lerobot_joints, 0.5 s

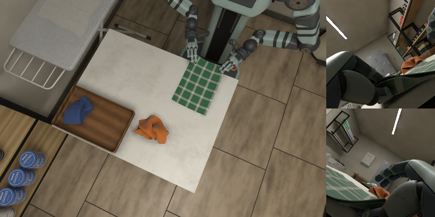R joints -3 44 93 119 -67 -9 -154, 313 -73 30, 71 43 -55, 59 6 81, 50, tips 13 8 104, 20 71 106, 6 70 105, -8 34 55. L joints -1 42 89 117 -71 -10 -154, 303 64 25, 71 -44 -55, -59 4 -81, 0, tips 11 -30 105, 14 -42 105, 2 -40 106, -8 -36 47. Torso joints 761. Base. Camera 867 10 1065, -24 -12 -96, -41 91 -1
{"right_j1.pos": -3.0, "right_j2.pos": 44.1, "right_j3.pos": 93.4, "right_j4.pos": 119.0, "right_j5.pos": -66.6, "right_j6.pos": -9.3, "right_j7.pos": -153.9, "right_grip.pos": 62, "right_thumb_x.pos": 12.6, "right_thumb_y.pos": 8.1, "right_thumb_z.pos": 104.5, "right_index_x.pos": 19.9, "right_index_y.pos": 70.8, "right_index_z.pos": 105.7, "right_middle_x.pos": 5.6, "right_middle_y.pos": 70.3, "right_middle_z.pos": 105.0, "right_ring_x.pos": -8.4, "right_ring_y.pos": 33.7, "right_ring_z.pos": 55.4, "left_j1.pos": -1.3, "left_j2.pos": 41.6, "left_j3.pos": 88.6, "left_j4.pos": 116.9, "left_j5.pos": -70.8, "left_j6.pos": -9.9, "left_j7.pos": -153.8, "left_grip.pos": 0, "left_thumb_x.pos": 10.5, "left_thumb_y.pos": -29.7, "left_thumb_z.pos": 105.4, "left_index_x.pos": 14.2, "left_index_y.pos": -41.8, "left_index_z.pos": 105.1, "left_middle_x.pos": 2.0, "left_middle_y.pos": -40.2, "left_middle_z.pos": 105.7, "left_ring_x.pos": -8.4, "left_ring_y.pos": -36.4, "left_ring_z.pos": 47.3, "t1.pos": 760.6, "forward.pos": 0.0, "left.pos": 0.0, "turn_left.pos": 0.0}

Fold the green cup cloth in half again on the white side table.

{"right_j1.pos": -3.7, "right_j2.pos": 43.8, "right_j3.pos": 92.9, "right_j4.pos": 118.2, "right_j5.pos": -67.3, "right_j6.pos": -10.4, "right_j7.pos": -153.7, "right_grip.pos": 40, "right_thumb_x.pos": 12.7, "right_thumb_y.pos": 17.1, "right_thumb_z.pos": 104.5, "right_index_x.pos": 19.9, "right_index_y.pos": 62.3, "right_index_z.pos": 105.7, "right_middle_x.pos": 5.6, "right_middle_y.pos": 60.7, "right_middle_z.pos": 105.1, "right_ring_x.pos": -8.4, "right_ring_y.pos": 33.8, "right_ring_z.pos": 54.8, "left_j1.pos": -1.2, "left_j2.pos": 41.6, "left_j3.pos": 88.6, "left_j4.pos": 116.9, "left_j5.pos": -70.8, "left_j6.pos": -9.9, "left_j7.pos": -153.8, "left_grip.pos": 0, "left_thumb_x.pos": 14.3, "left_thumb_y.pos": -52.6, "left_thumb_z.pos": 96.7, "left_index_x.pos": 16.4, "left_index_y.pos": -30.6, "left_index_z.pos": 101.1, "left_middle_x.pos": 3.7, "left_middle_y.pos": -30.7, "left_middle_z.pos": 100.3, "left_ring_x.pos": -8.3, "left_ring_y.pos": -35.9, "left_ring_z.pos": 47.7, "t1.pos": 760.6, "forward.pos": 0.1, "left.pos": 0.0, "turn_left.pos": 0.0}
